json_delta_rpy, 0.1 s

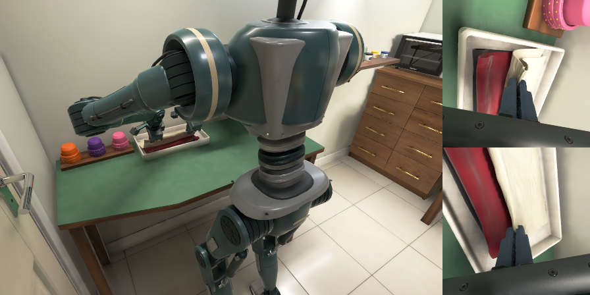R 542 10 797, 50 -2 -87, 87 -3 50, 2. L 547 188 801, 51 -1 -86, 86 -2 51, 3. Base. Camera -394 430 1374, 70 -46 -55, -53 -85 2

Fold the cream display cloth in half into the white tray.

{"right": {"position": {"x": -3.7, "y": 0.2, "z": -2.0}, "grip": 0.03}, "left": {"position": {"x": -3.9, "y": -0.5, "z": -2.1}, "grip": 0.03}}
